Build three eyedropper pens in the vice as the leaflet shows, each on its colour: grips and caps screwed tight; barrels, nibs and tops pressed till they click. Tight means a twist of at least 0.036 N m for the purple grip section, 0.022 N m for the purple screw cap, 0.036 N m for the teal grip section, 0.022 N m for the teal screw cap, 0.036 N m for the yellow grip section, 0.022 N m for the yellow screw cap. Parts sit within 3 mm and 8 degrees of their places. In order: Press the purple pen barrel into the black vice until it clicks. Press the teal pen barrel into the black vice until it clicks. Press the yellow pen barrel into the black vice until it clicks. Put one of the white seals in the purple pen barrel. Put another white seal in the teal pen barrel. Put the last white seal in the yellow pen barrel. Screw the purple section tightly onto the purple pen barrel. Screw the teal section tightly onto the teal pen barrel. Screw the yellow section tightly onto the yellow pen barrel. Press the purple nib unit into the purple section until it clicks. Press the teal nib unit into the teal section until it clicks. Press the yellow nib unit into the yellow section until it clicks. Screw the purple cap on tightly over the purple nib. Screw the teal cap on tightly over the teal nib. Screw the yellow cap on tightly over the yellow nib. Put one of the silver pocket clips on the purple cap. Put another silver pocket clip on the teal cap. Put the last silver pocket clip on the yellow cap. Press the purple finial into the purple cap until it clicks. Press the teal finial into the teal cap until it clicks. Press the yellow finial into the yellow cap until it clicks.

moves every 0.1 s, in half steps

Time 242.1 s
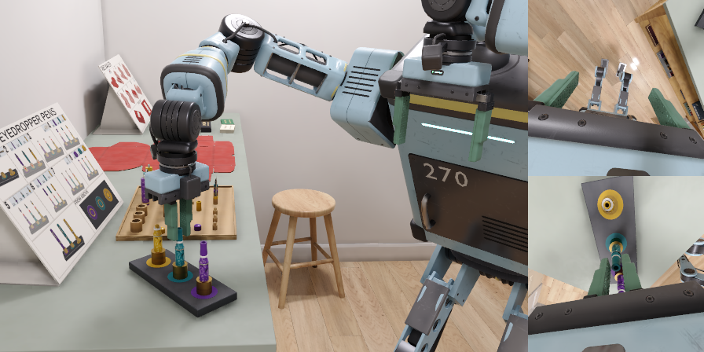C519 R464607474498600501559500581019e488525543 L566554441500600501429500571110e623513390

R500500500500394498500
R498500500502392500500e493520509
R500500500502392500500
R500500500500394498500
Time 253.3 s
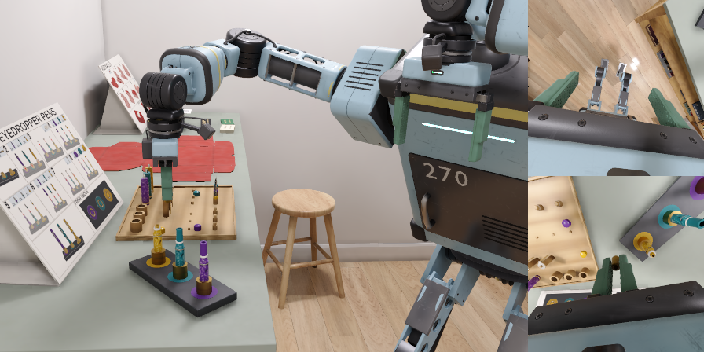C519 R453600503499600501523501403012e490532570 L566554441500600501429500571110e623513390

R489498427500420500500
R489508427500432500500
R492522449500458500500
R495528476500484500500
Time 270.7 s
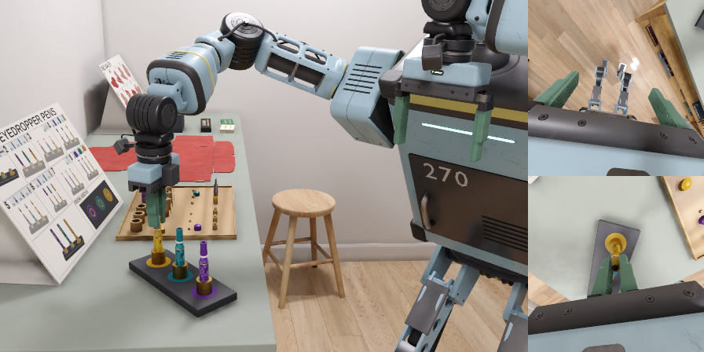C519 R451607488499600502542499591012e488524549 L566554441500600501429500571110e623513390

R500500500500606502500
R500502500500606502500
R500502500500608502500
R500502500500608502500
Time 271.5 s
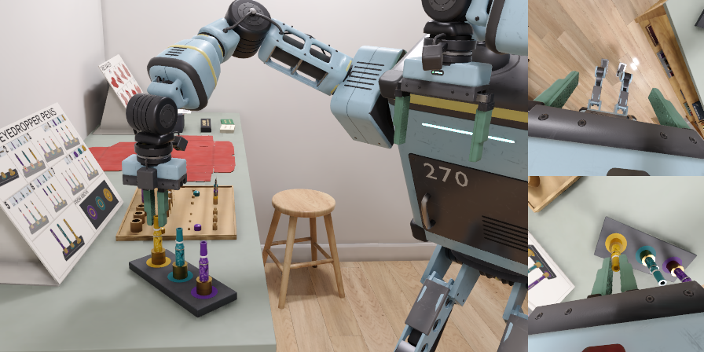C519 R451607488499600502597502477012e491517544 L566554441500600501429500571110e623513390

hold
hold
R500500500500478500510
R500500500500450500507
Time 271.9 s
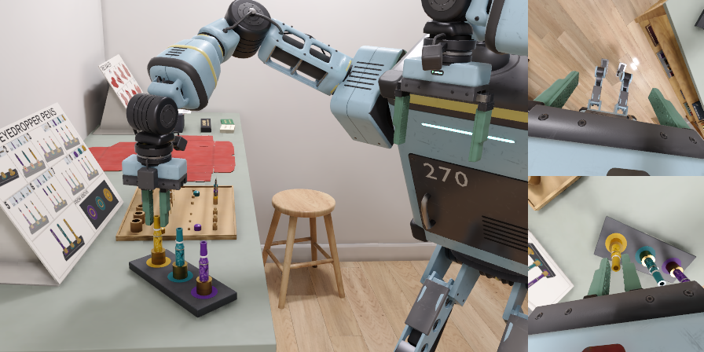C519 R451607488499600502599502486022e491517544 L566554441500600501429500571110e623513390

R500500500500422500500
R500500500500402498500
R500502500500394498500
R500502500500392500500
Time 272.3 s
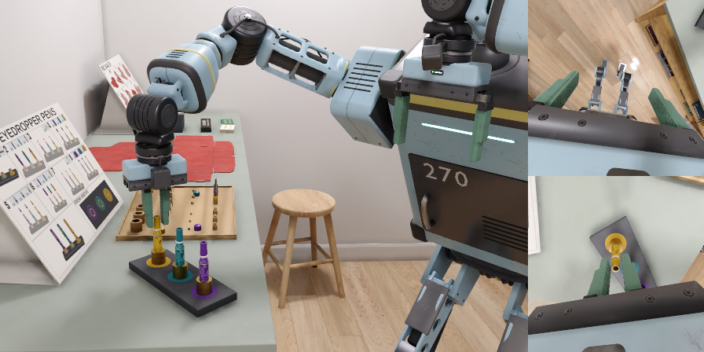C519 R451608488499600501583500556019e490521547 L566554441500600501429500571110e623513390

R500500500500392500500
R500500500502392500500
R500500500502392498500
R500500500500392498500
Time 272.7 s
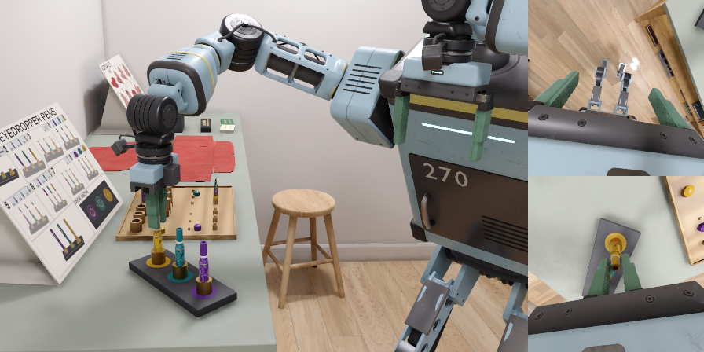C519 R451608488499600502515498599019e488525550 L566554441500600501429500571110e623513390

R498500500500392498500
R500500500500392500500
R500500500500392500500
R500500500502392500500
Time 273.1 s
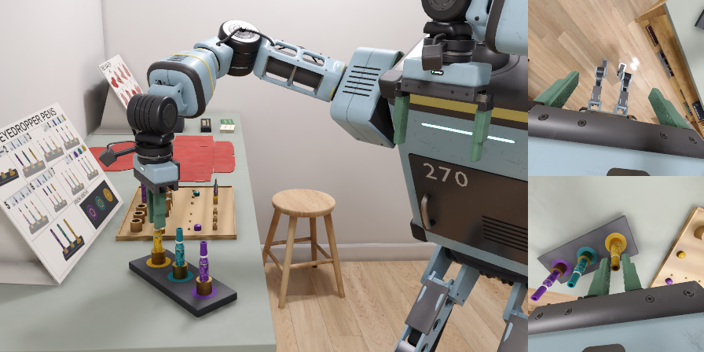C519 R451607488499600501438498579019e487528552 L566554441500600501429500571110e623513390

R500500500502392500500
R500500500500392498500
R500500500500392498500
R500500500502392500500
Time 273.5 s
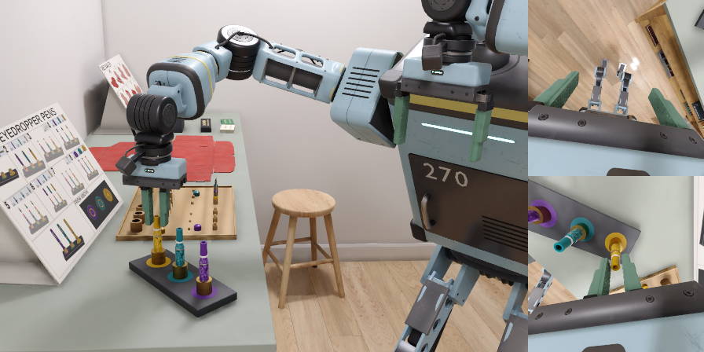C519 R451607488499600501400499508019e487531553 L566554441500600501429500571110e623513390

R500500500500392500500
R500500500500392498500
R500500500502392498500
R500500500502396500500
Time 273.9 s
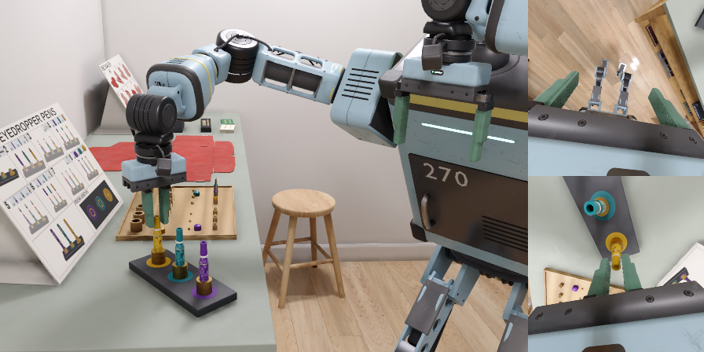C519 R451607488499600502426501433019e486533554 L566554441500600501429500571110e623513390

R500500498500414500500
R500500500500442500490
R500500500500488500500
R500500500500534500500
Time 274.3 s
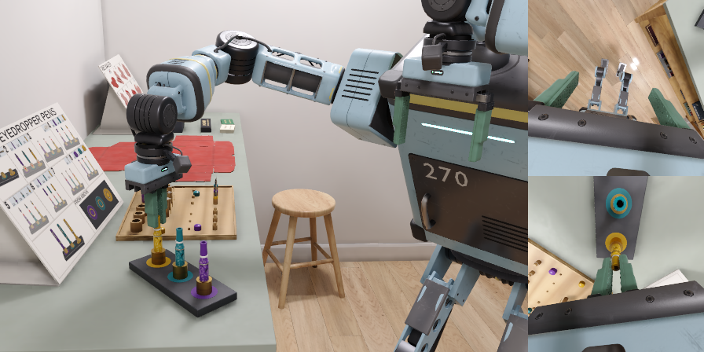C519 R451607488499600502447501415012e486533554 L566554441500600501429500571110e623513390

R500500500500570500500
R500500500498590500497
R500500500498598502497
R500500500500600502505e502494498
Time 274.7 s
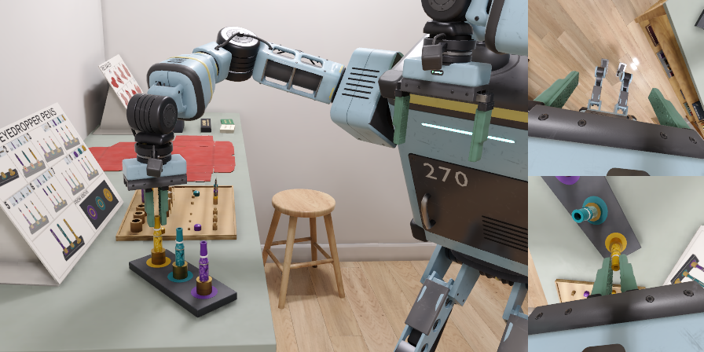C519 R451607488499600501406499467012e486532553 L566554441500600501429500571110e623513390

R500500500500602500500
R500500500500600500500
R500500500500600500500
R500500500500600500500
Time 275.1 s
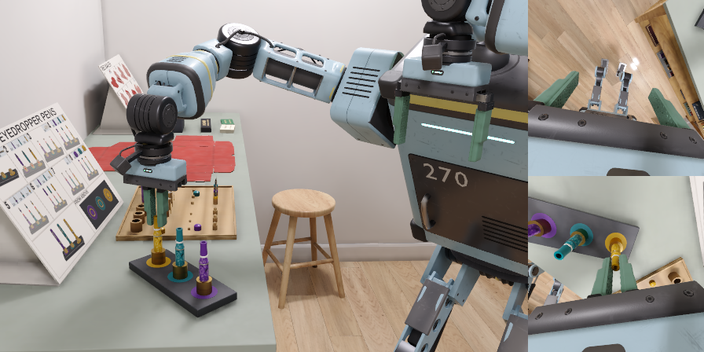C519 R451607488499600501409498542012e487530553 L566554441500600501429500571110e623513390

R500500500500600502500
R500500500500600502500
R500500500500600500500e502494498
R500500500500600500500
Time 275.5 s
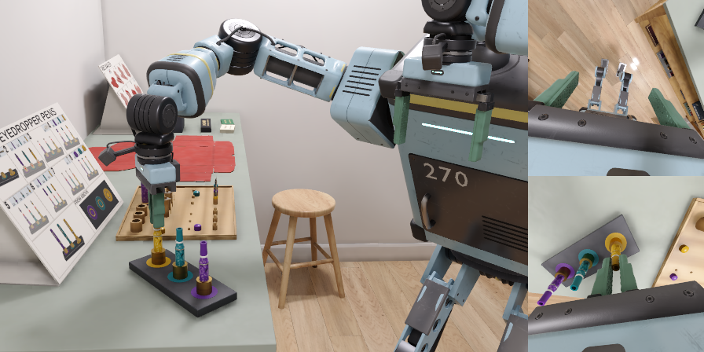C519 R451608488499600502463498593012e487528551 L566554441500600501429500571110e623513390

R500502500500602502500
R500502500500598502500
R500502500500586500500
R500502502500572500500
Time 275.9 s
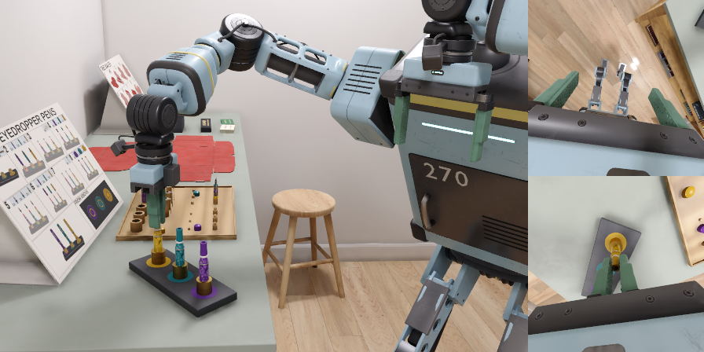C519 R451608488499600502530499595013e488525550 L566554441500600501429500571110e623513390

R498500502500554502500
R500500500500538502500
R500500500500524500500
R500500500500516500500
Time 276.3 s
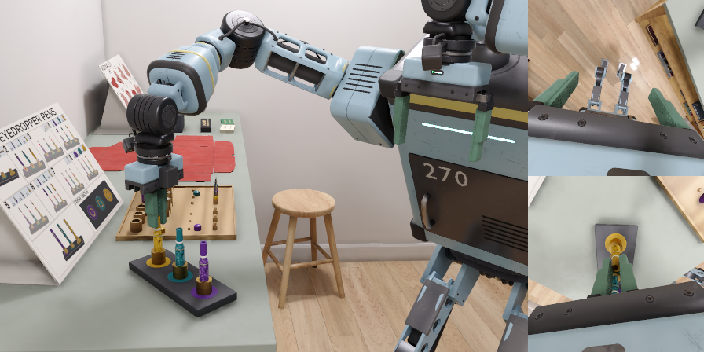C519 R451608488499600502553499585012e489523549 L566554441500600501429500571110e623513390

R500500500500512500500
hold
R500500500500502500500
hold
hold
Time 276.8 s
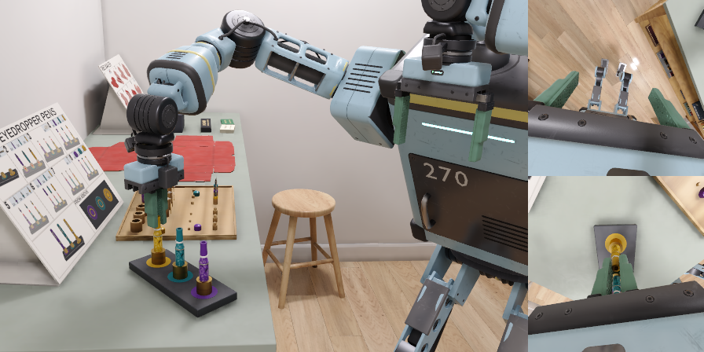C519 R451608488499600502557499582012e489523549 L566554441500600501429500571110e623513390

R500500500500502500510
R500500500500502500509
hold
hold
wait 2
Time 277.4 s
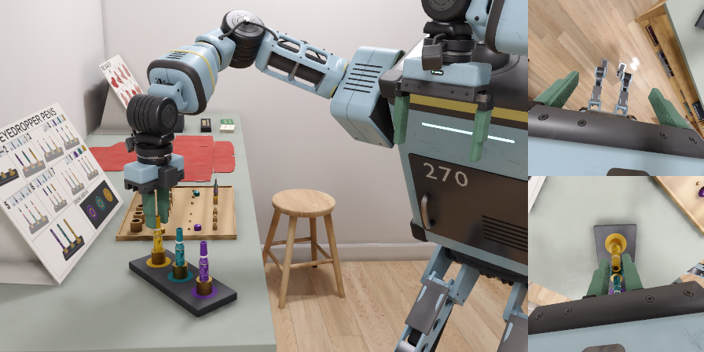C519 R451608488499600502558499582021e489523549 L566554441500600501429500571110e623513390

R500478500
R500456504
R507448523500498500500
R512456551
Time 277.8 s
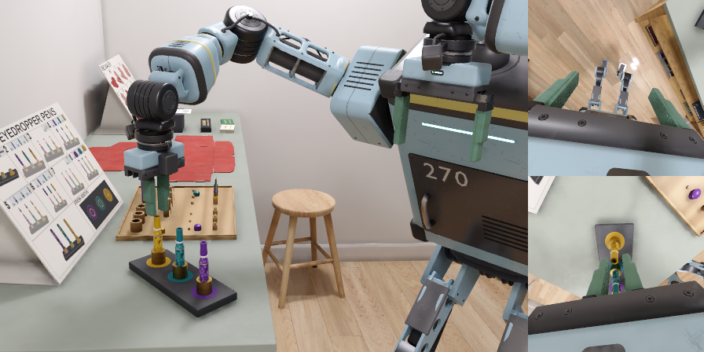C519 R452600490498600502557499582021e490520552 L566554440500600501429500571110e623513390

R518474584500496498500
R521496608500492498500
R525510618500492500500
R526516614500492500500
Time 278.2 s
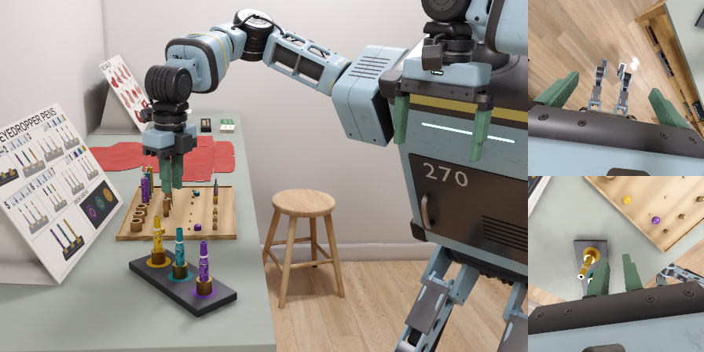C519 R456597512498600501554500584021e495524576 L566554441500600501429500571110e623513390

R521514588500492498500
R514512563502494498500e520568566
R511510553502496500500
R510508549502496500500
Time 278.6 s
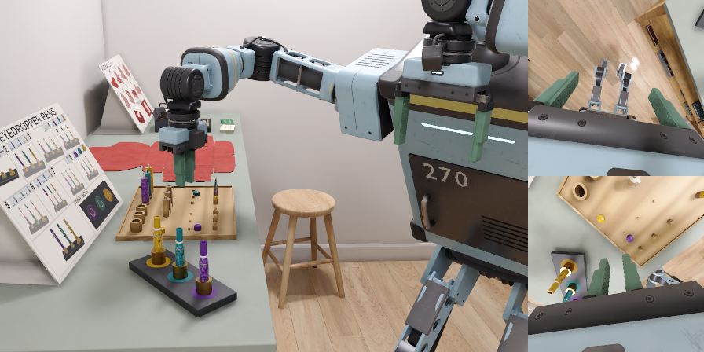C519 R460600528499600501550500587021e501541594 L566554440500600501429500571110e623513390

R510506549502494500500e516640532
R511508553502494500500e523658521
R511512559500496500500e530630510
R510512565502496500500e536594512
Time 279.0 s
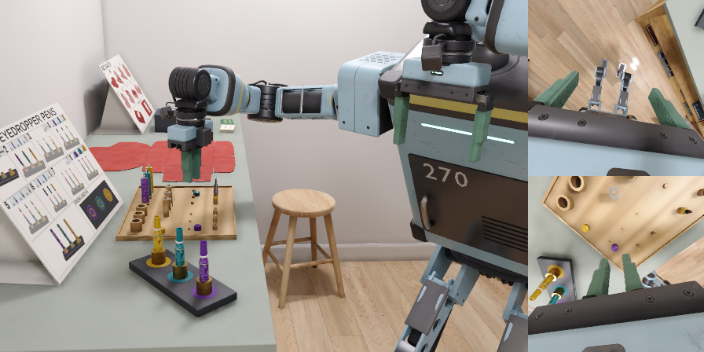C519 R462602540499600500547500588021e506571599 L566554441500600501429500571110e623513390

R512510567502496502500e538560517
R515512575502496500500e546532531
R516512583502494500500e554514542
R518514595502494500500e562512545
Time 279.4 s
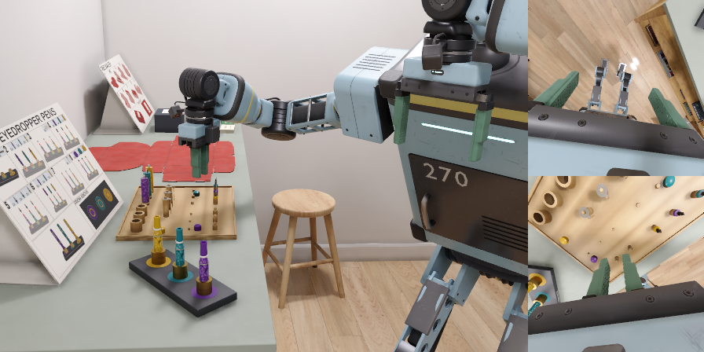C519 R465604556499600500544500590021e516581605 L566554441500600501429499571110e623513390

R521518608502492500500e574514547
R522526612502492500500e581498550
R522536610502494500500e585478554
R517542587e568466544
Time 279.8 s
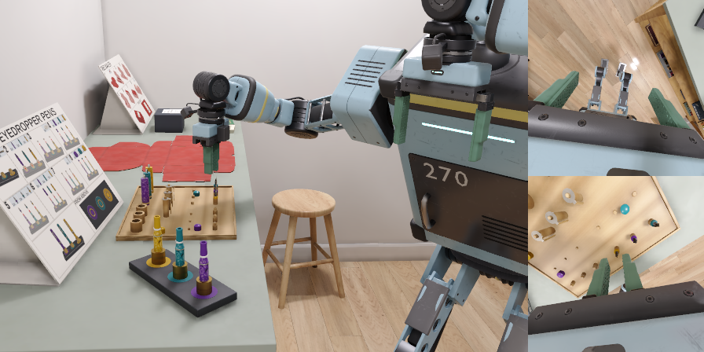C519 R470610579499600501538500592021e533581616 L566554441500600501429500571110e623513390

R510544549e546472529
R502534520e520480514
R501516506
R500504500
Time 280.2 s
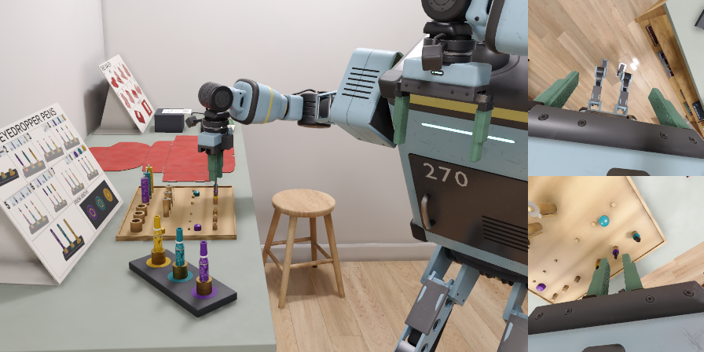C519 R472617586499600501538499592021e540576620 L566554441500600501429500571110e623513390

hold
hold
R500516500
R500530500
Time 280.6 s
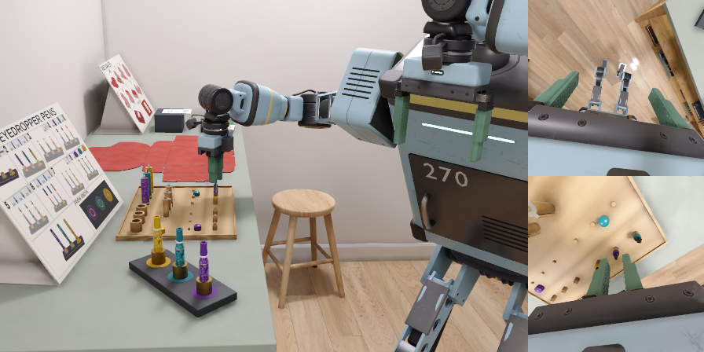C519 R472619586500600501538499592021e540577620 L566554441500600501429500571110e623513390

R498534500
R498532500
R500524500
R500514500
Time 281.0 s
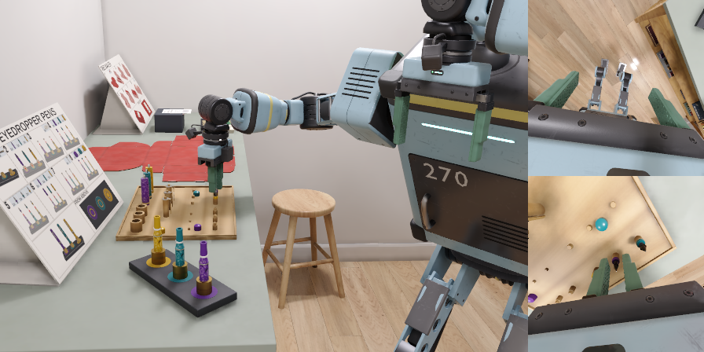C519 R472625586500600502538499592021e541578620 L566554441500600501429500571110e623513390

hold
hold
R500500500500500500479
hold
hold
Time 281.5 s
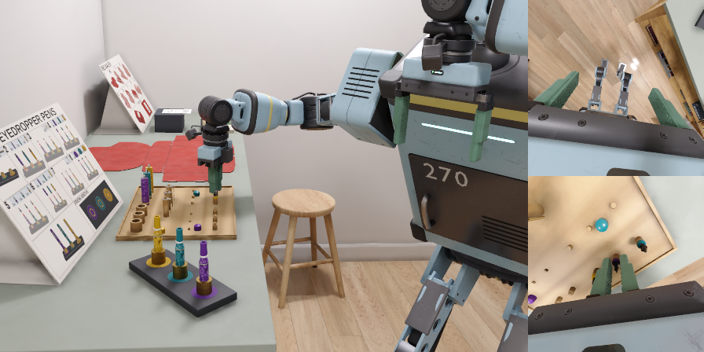C519 R471625586499600501538499592011e541578620 L566554441500600501429500571110e623513390

hold
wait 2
R502494500
R502488500
R500472500
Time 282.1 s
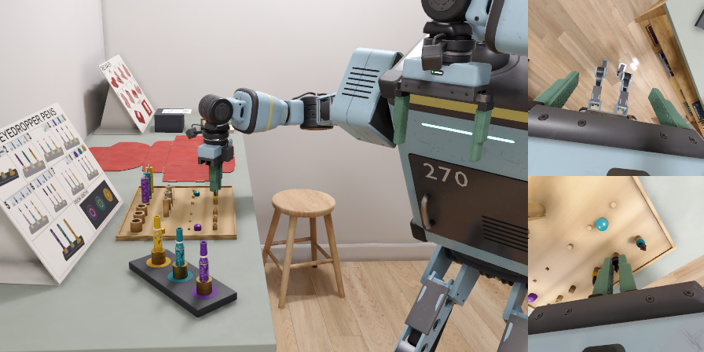C519 R472624586499600501538499592010e541578620 L566554441500600501429500571110e623513390

R499454494500498498500e488482501
R502436469500494498500e476460503
R505428439500490500500e461460495
R505442411500484500500
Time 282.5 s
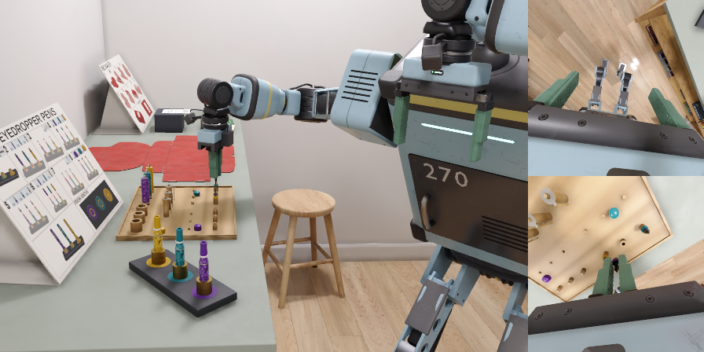C519 R472611579499600501534499594010e536572620 L566554441500600501429500571110e623513390

R505460393500476500500
R506474384500472500500
R506480384500472500500
R506482384500472498500
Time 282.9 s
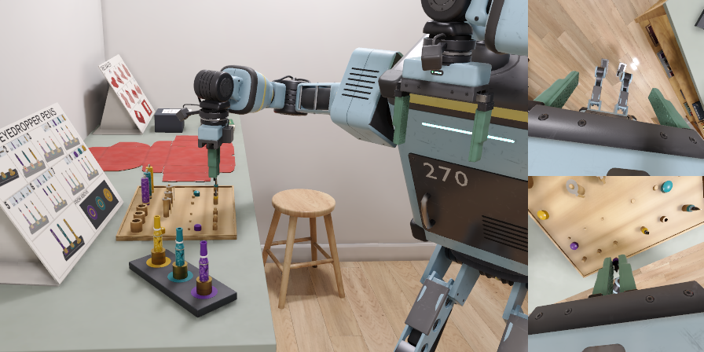C519 R473604554499600502515498599010e520565613 L566554441500600501429500571110e623513390

R506482382500470498500
R506482382498470500500
R506482384498472500500
R506482384500472500500
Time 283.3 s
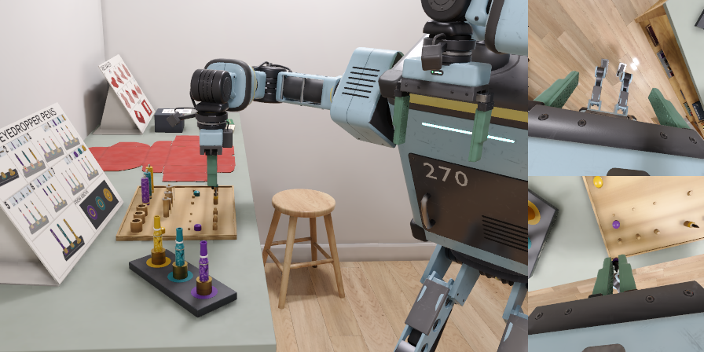C519 R474601528499600502493498600010e503554599 L566554441500600501429500571110e623513390

R504484385500472500500
R504484385498470500500e446450406
R504482385498470500500e453458399
R504482383498472500500
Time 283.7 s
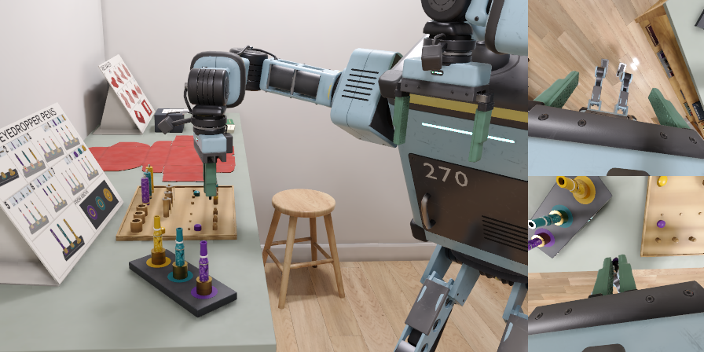C519 R475597502499600502470498596010e491542577 L566554441500600501429500571110e623513390

R504482383498472500500
R504482383500472500500
R504486383500474500500
R504498389498478500500
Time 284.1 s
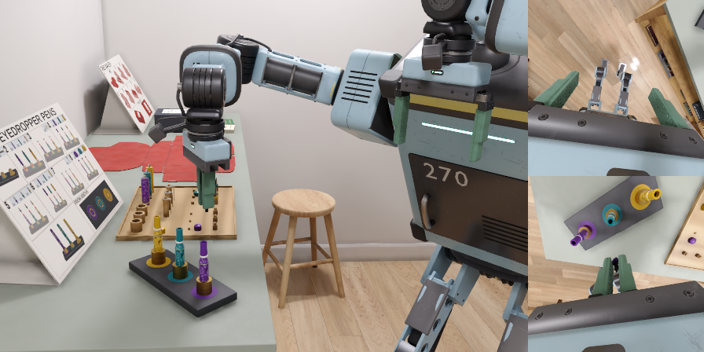C519 R476593476499600502451498587010e486534552 L566554441500600501429500571110e623513390

R504512399498484500500e498500402
R502526433e498516434
R500534470
R499522492498500502500
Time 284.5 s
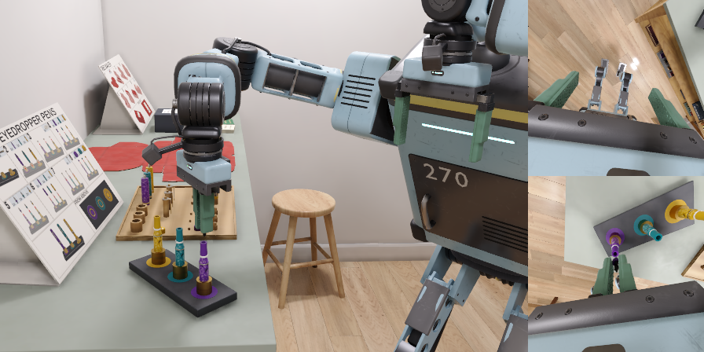C519 R477598460500600501445499584010e485535537 L566554440500600501429500571110e623513390

R498508500
hold
hold
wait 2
R500500500500500498500
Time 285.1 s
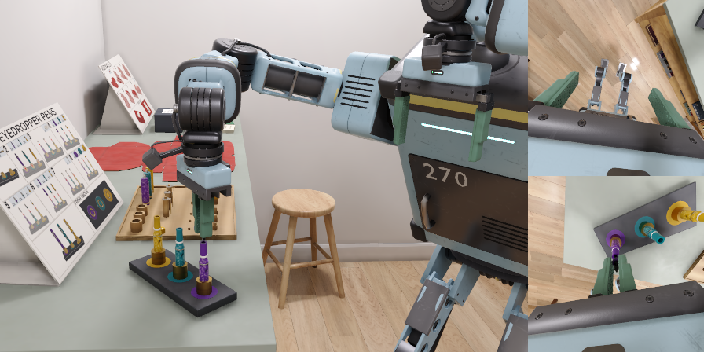C519 R477599460499600501445499583010e485536537 L566554441500600501429500571110e623513390

R500502500
R498502498
R498504498
R500508500
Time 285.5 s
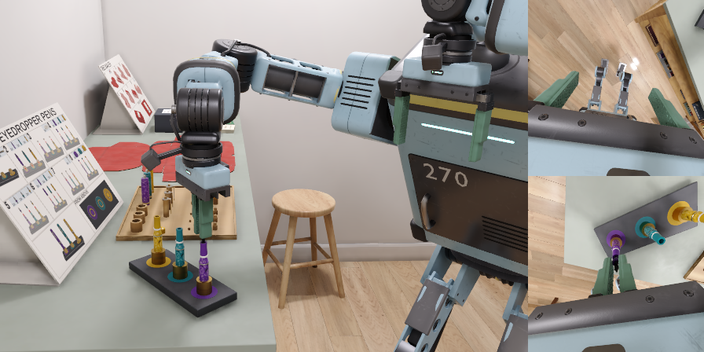C519 R477600460500600501445499583010e485536536 L566554441500600501429500571110e623513390

R500510500
R500508500
hold
hold
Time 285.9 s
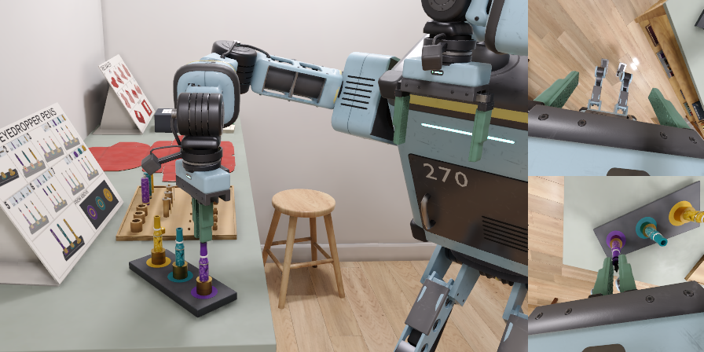C519 R477601460500600501445499583010e485537536 L566554441500600501429500571110e623513390

hold
R500508500
R500516500498500500500
R500520500
R500524502
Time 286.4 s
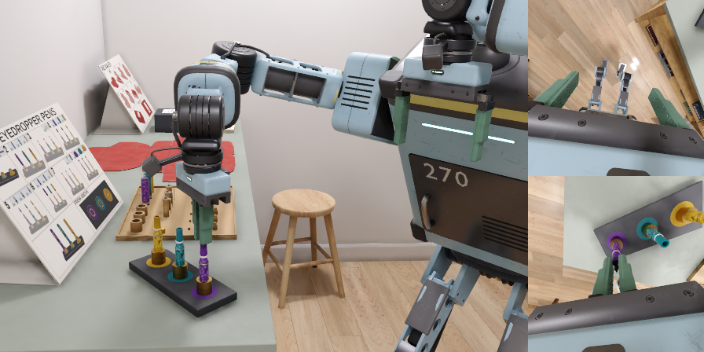C519 R477603460499600499445500583010e485537537 L566554441500600501429500571110e623513390

R498524502
hold
R498514502
R500506502
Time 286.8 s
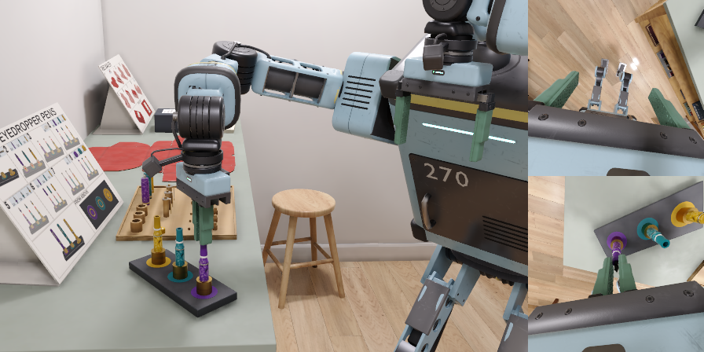C519 R477603460499600499445500583010e485537537 L566554441500600501429500571110e623513390

R500500502
R500498502
R500496502
hold
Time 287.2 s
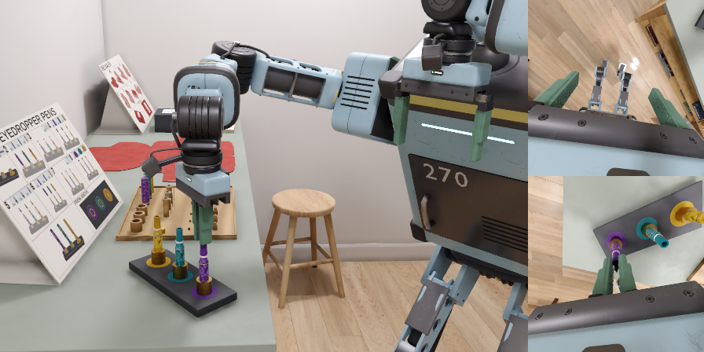C519 R477603460499600500445500583010e485537537 L566554441500600501429500571110e623513390

hold
R500496500500500500510
hold
hold
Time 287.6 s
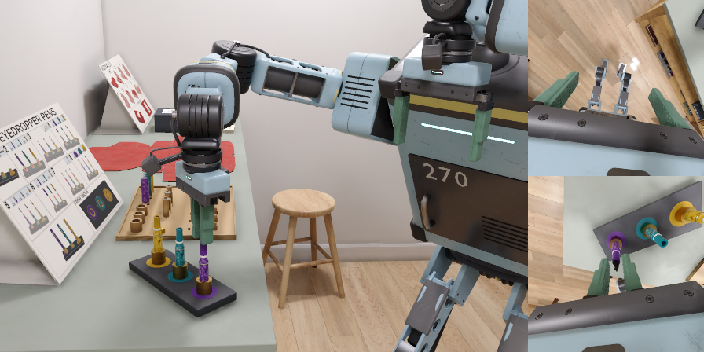C519 R477602460499600500445500583020e485537537 L566554441500600501429500571110e623513390

hold
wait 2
R502478500
R500454502
R500442514
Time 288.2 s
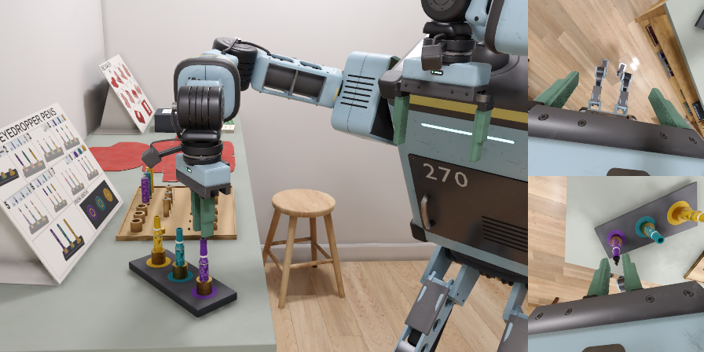C519 R477597460499600500445500583020e485534537 L566554441500600501429500571110e623513390

R498446536
R497466573e499500573
R495490605
R495508620
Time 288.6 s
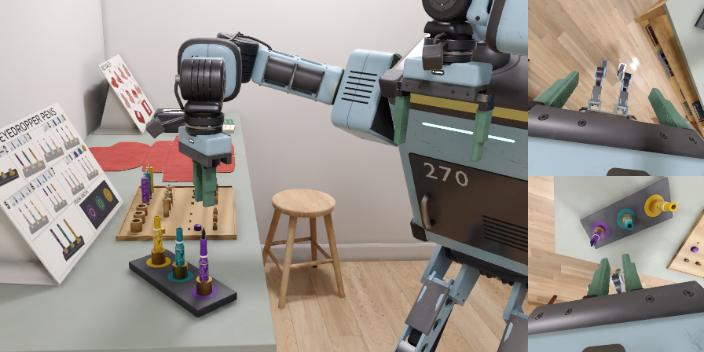C519 R476590475499600499445500584020e486534553 L566554440500600501429499571110e623513390

R497516619
R497520619
R495520620
R495520620
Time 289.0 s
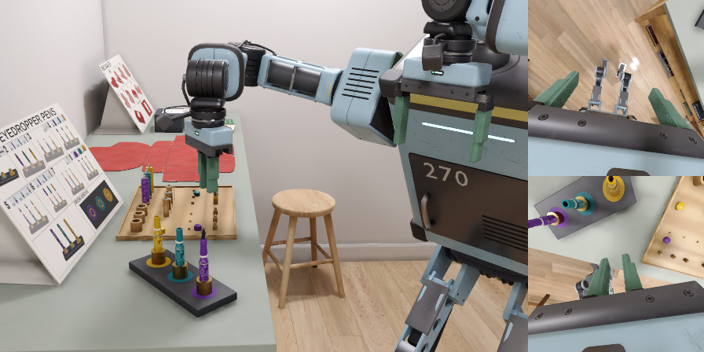C519 R475593502499600499445500584020e491541578 L566554441500600501429499571110e623513390

R495520620
R495520620
R495520620
R494520618
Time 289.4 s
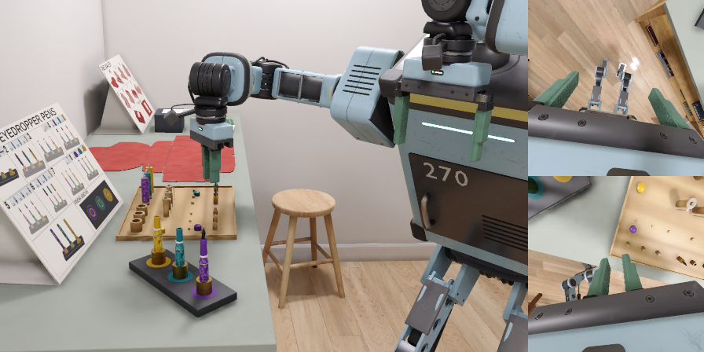C519 R474598529499600500445500584020e504554599 L566554441500600501429500571110e623513390

R494520618502502500500
R493518620e574550557
R493518620
R493520622
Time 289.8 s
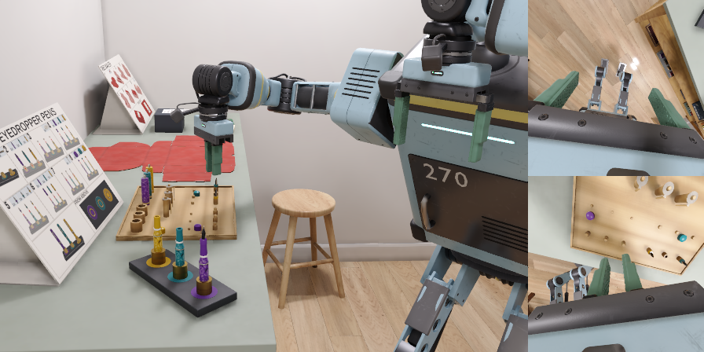C519 R473602555500600500446500584020e520566613 L566554441500600501429500571110e623514390

R493520620e573514539
R493522620e571490538
R491522620e564490530
R492532612
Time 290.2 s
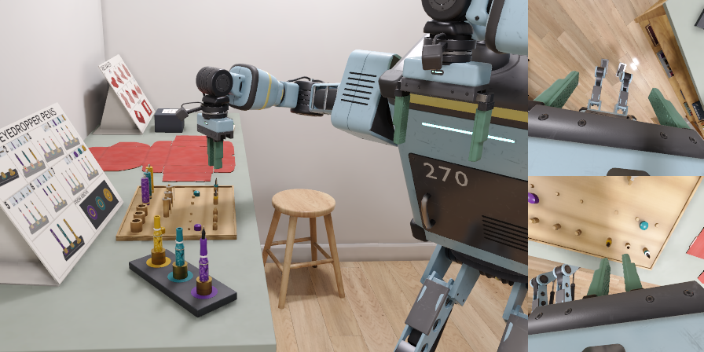C519 R472606582500600501446500584020e536568621 L566554441500600501429500571110e623513390

R494542599502502502500
R496546565
R498544531
R497526508
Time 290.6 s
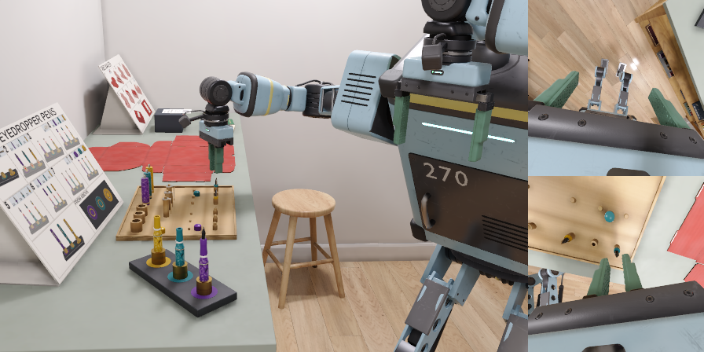C519 R471616597500600501447499585020e543570623 L566554441500600501429500571110e623513390

hold
R500500498
hold
hold
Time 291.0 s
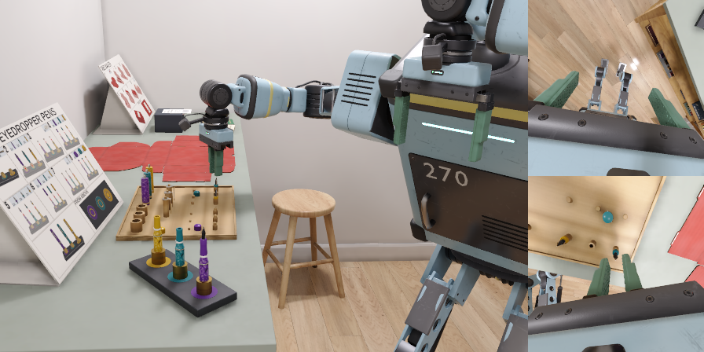C519 R471617597500600502447498585020e543570623 L566554441500600501429500571110e623513390

R500516500
R500530500498500500500
R500534500
R500532500
